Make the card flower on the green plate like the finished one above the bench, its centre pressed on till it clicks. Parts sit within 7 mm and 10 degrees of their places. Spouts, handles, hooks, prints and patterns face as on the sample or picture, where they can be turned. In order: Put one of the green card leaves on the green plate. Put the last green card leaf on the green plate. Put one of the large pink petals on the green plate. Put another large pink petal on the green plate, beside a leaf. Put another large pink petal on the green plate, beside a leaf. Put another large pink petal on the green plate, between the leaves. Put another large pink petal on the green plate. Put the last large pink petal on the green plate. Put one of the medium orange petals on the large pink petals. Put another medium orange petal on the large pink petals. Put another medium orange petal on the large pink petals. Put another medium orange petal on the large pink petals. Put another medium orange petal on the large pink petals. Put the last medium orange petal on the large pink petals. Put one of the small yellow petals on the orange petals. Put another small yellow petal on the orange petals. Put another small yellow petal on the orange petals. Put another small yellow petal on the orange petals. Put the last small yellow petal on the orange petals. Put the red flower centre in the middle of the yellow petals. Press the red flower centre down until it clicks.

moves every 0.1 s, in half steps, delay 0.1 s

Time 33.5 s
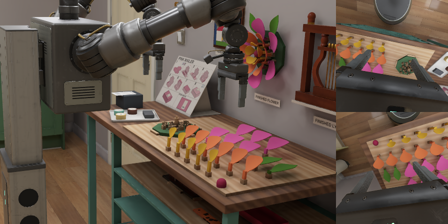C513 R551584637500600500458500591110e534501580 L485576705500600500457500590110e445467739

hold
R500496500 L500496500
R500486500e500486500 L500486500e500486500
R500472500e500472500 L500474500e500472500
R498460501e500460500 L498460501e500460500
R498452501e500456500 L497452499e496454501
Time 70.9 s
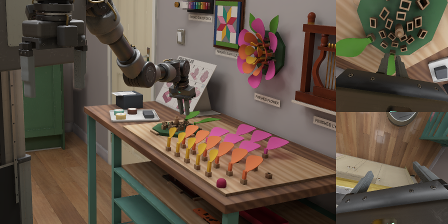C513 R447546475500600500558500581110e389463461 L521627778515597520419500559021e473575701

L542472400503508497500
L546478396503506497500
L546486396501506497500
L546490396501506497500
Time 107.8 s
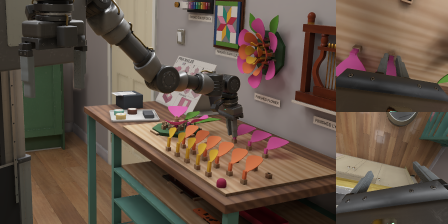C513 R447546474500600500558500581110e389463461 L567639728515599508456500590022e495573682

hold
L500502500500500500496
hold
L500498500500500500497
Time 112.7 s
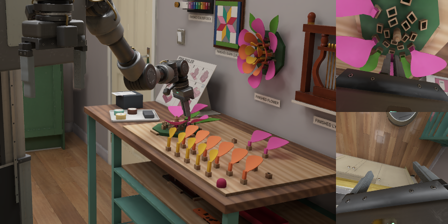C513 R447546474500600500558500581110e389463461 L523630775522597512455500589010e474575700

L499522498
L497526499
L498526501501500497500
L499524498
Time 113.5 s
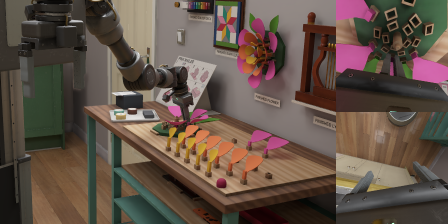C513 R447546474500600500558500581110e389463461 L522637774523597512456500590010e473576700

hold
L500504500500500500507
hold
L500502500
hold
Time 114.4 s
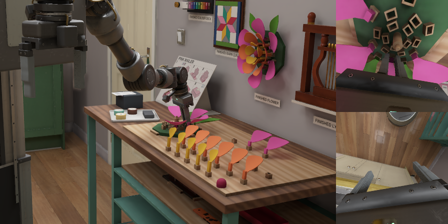C513 R447546474500600500558500581110e389463461 L522637774523597512456500590017e473576699

L494464494
L501450485
L513444472500500500505
L536446453
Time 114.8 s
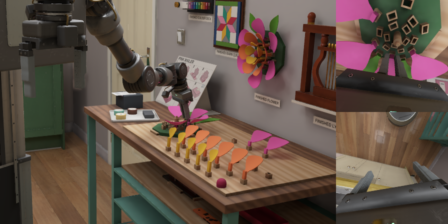C513 R447546475500600500558500581110e389463461 L522629772523596512455499590017e474578696

L560452436501500497500
L575464426
L582474421
L582486420500500500500
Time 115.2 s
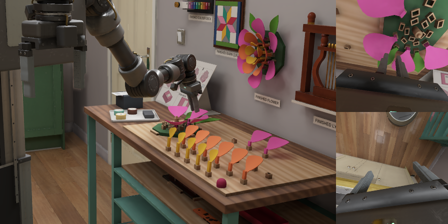C513 R447546474500600500558500581110e389463461 L535620759524596513455499589022e479580688

L580494416502500499500
L578500415503500501500
L577506413501500502500
L574514410499500503500
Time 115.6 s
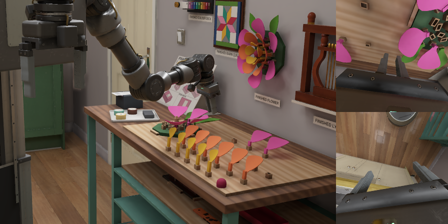C513 R447546474500600500558500581110e389463461 L551619742523596515455497589022e483581682

L569518409497500503500
L567522408497500503500
L565526409497500503500
L561532410496498506500
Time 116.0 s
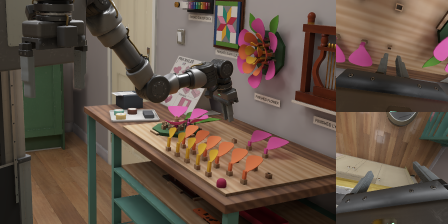C513 R447546474500600500558500581110e389463461 L566623723521597514455497589022e489580676

L554536415494500506500
L544540433494500506500
L532544452495500504500
L519536476497500503500
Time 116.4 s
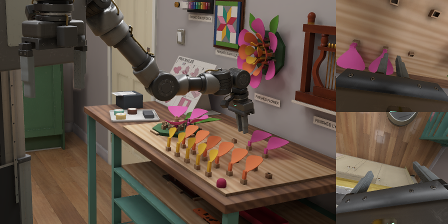C513 R447546474500600500558500581110e389463461 L576631707516598510454498589022e496576671

L507526489
L502512499
L500504500
hold
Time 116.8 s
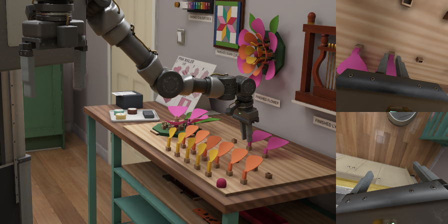C513 R447546475500600500558500581110e389463461 L578636705515598509455498589022e498574671

hold
hold
L501506504
L504514505
L504516505
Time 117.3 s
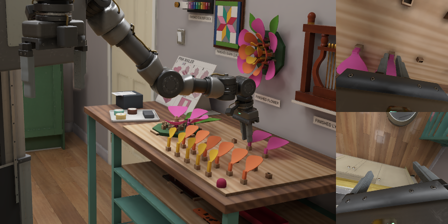C513 R447546474500600500558500581110e389463461 L578637705515598509455498589022e499574671

L503514503500500500496
L502510499
L502506499
L500502500500500500496
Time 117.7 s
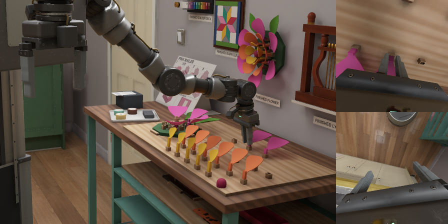C513 R447546474500600500558500581110e389463461 L579639706515598509455498589018e500573671

hold
L500500500500500500497
hold
L500500500500500500497
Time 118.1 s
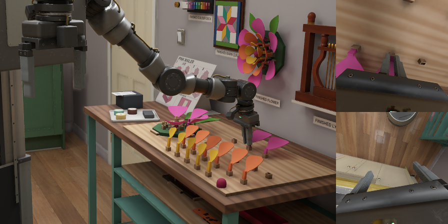C513 R447546474500600500558500581110e389463461 L579640706515598509455498589012e500572672

L500500500500500500497
L500500500500500500497
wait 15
L500490500
L500478500
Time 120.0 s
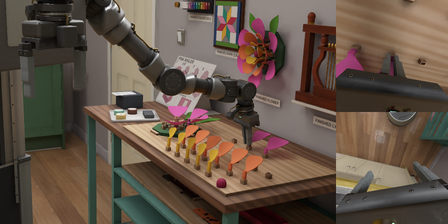C513 R447546474500600500558500581110e389463461 L579640706515598509455498589010e500573671

L503464501
L503454501500498500500
L500444506501486496500
L492440513502474493500
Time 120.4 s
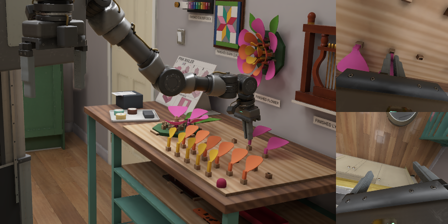C513 R447546474500600500558500581110e389463461 L579632706515598510453498588010e499573672

L479440525502464493500
L466442536501462496500
L451448546501460496500
L442452551499460496500
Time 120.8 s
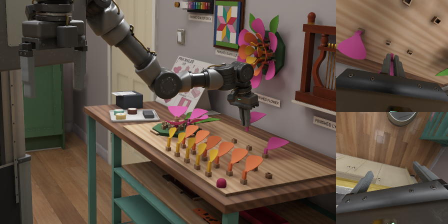C513 R447546474500600500558500581110e389463461 L574619712516598514433500574010e494576675

L434460552499460498500
L429466551499462498500
L424474549500460500500
L425478546500460500500
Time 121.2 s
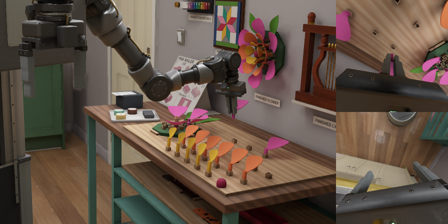C513 R447546474500600500558500581110e389463461 L561611722514597518415503552010e484579683

L426482542503458501500
L425486540503458501500
L427490535503460503500
L429494532503460503500
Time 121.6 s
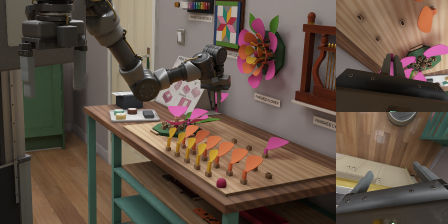C513 R447546474500600500558500581110e389463461 L545608730508597523403502525010e474580693

L431496531503460503500
L431498531503458503500
L431500531504458505500
L431504533502460506500e460506512
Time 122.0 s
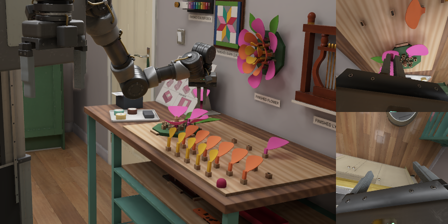C513 R447546474500600500558500581110e389463461 L531607737499596526400500496010e464579701

L433506537501460504500e469520486
L434508541501458504500e481526471
L437508548503458503500e483512489
L439512556503460503500e481498511
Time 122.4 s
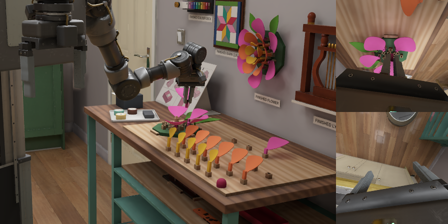C513 R447546474500600500558500581110e389463461 L517608745488596525406497467010e459583698

L442516570503462503500
L444522582503460501500
L452530585504460499500
L459538587503462497500
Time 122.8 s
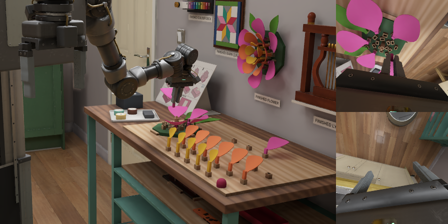C513 R447546475500600500558500581110e389463461 L505612760480595522419497442010e456579704

L471548579502464495500
L480556562500464494500
L490554538500470494500
L497548520499476496500
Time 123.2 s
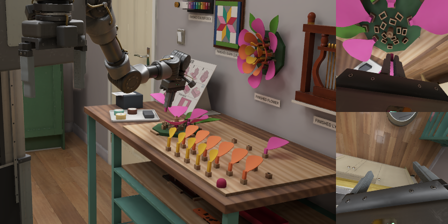C513 R447546474500600500558500581110e389463461 L499623774479596517437499422010e462575707

L498536507499484496500
L501522502501490497500
L500512500
L500504500500500500500
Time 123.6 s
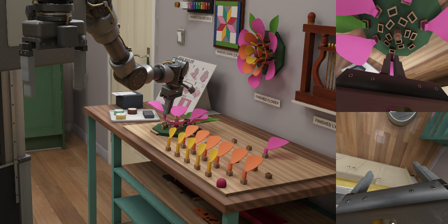C513 R447546474500600500558500581110e389463461 L499629776479597514446500416010e465574707

hold
hold
hold
L499506498
L499512498499502498500
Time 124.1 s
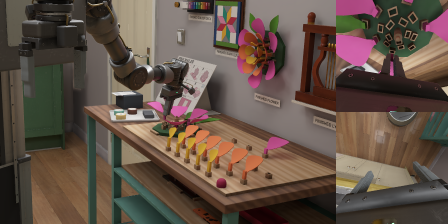C513 R447546475500600500558500581110e389463461 L499630776479597514445500416010e465574707

L500522500
L500526500
L500526500
L500522500
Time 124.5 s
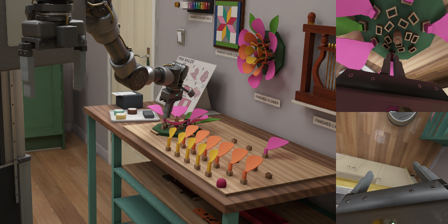C513 R447546474500600500558500581110e389463461 L499634776480597514445500417010e466574706

L500514500
hold
hold
hold
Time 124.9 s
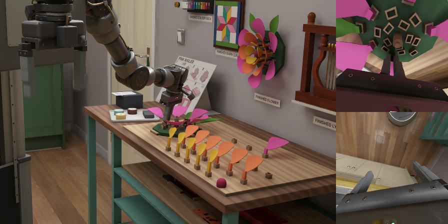C513 R447546474500600500558500581110e389463461 L499636776480597514445500417010e466574706

hold
L500502500498500501507
hold
L500502500
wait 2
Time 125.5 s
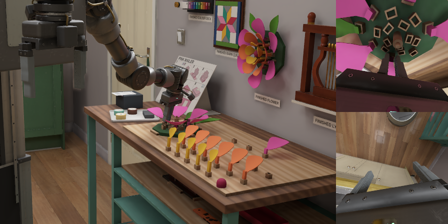C513 R447546475500600500558500581110e389463461 L499636776479597513445499417017e467574706

hold
L503482497
L509466495500502500500
L514456491503514501500
L518454485503526501505
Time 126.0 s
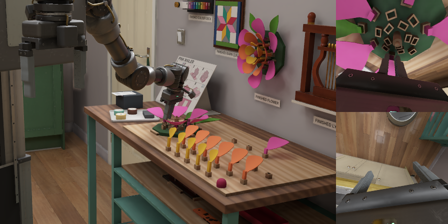C513 R447546475500600500558500581110e389463461 L500632775480597514443500418017e465575706

L527456473503534501500
L538460463503538501500
L546468451502540499500
L555472446501540497500
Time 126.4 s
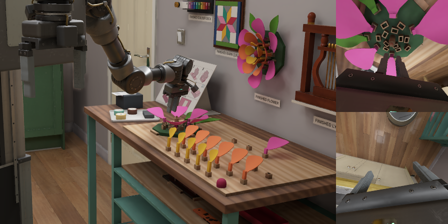C513 R447546474500600500558500581110e389463461 L507623769483596521425501434022e462578703

L560480438499540498500
L564484435499542498500
L564488430499542496500
L564490430499540496500
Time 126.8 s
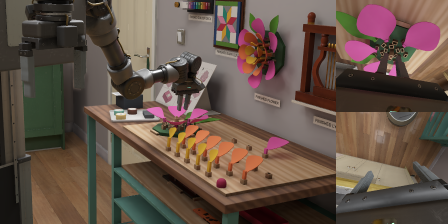C513 R447546474500600500558500581110e389463461 L519619756491597525409502459022e464582696

L563492428497540497500
L563494428497540497500
L563496428497540497500
L563498428496540499500
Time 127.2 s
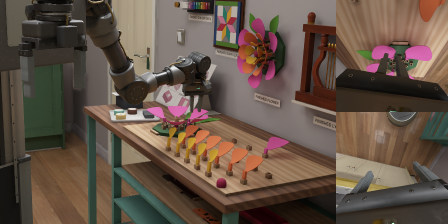C513 R447546474500600500558500581110e389463461 L532617742501597525401504486022e468585689

L563500428496540499500
L563500428496540499500
L565502426496540499500
L565502426496540501500
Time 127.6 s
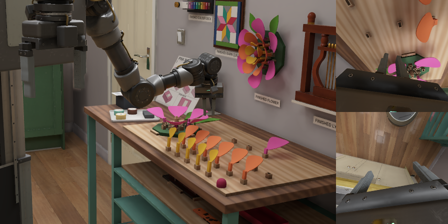C513 R447546474500600500558500581110e389463461 L546617727507598521401504515022e476585681

L566506425496540501500
L566506425496538501500
L570508422496538501500
L573510420498540501500
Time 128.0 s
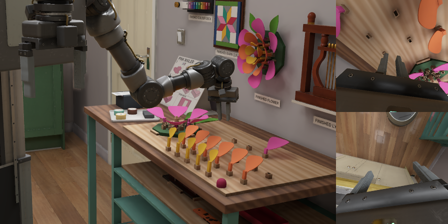C513 R447546474500600500558500581110e389463461 L559619711511598516409503542022e484583674

L575514420499540503500
L577518419499540503500
L575522424499538503500
L569528433499538503500
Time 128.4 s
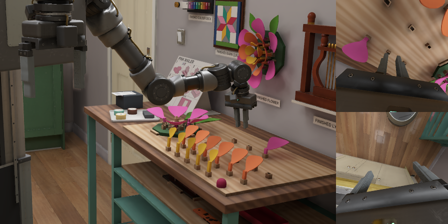C513 R447546474500600500558500581110e389463461 L575622694513598512425502566022e495578668

L562534442499538503500e548460491
L551540454501538502500e544460497
L536542470500534500500
L522538486500528500500
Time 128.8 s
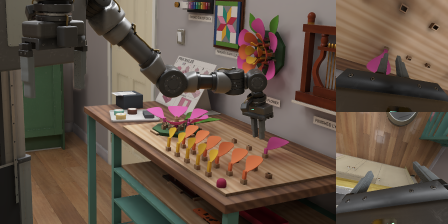C513 R447546474500600500558500581110e389463461 L587629683513599509445500584022e504570667

L511528496499518498500
L504520501499510498500
hold
L500502500
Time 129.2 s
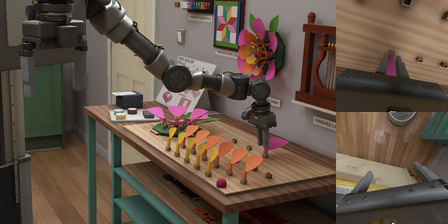C513 R447546474500600500558500581110e389463461 L589635682514599507455500590022e506568668

hold
hold
L500500500
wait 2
L503510503
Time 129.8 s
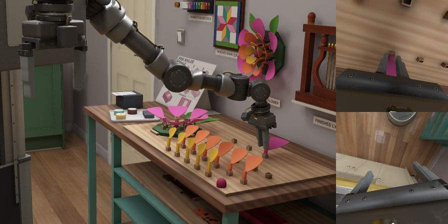C513 R447546474500600500558500581110e389463461 L589635682515599507455501589022e506568667

L504520505
L503522503
L501518502500500500496
L501510502
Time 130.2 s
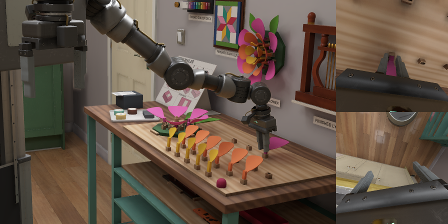C513 R447546474500600500558500581110e389463461 L590639683514599507455501589022e508565668

L503504501
L500500500500500500496
L500500500
L500500500500500500496
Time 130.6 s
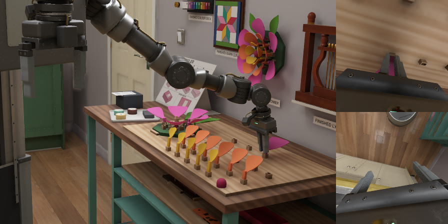C513 R447546474500600500558500581110e389463461 L590640683515599507455501589014e509565668

L500500500
hold
hold
L500500500500500500497
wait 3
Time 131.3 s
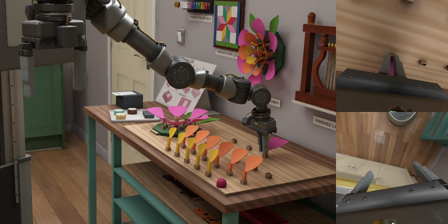C513 R447546474500600500558500581110e389463461 L590640683515599507455501589010e509565668

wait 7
L501490502
L503478501
L503462501
L503454501502498499500
